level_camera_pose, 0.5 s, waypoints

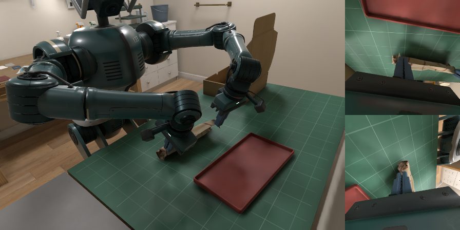R -36 404 528, -25 85 46, -59 -51 62, 3. L 131 394 635, -26 93 27, -77 -3 -63, 2. Base. Camera 468, -3 49 87, 100 6 0
R491601382475585546441449562003 L533598409474593527423497437002 B500500500

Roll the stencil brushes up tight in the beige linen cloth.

R494605379470580551444442559005 L535604407468589533425498433000
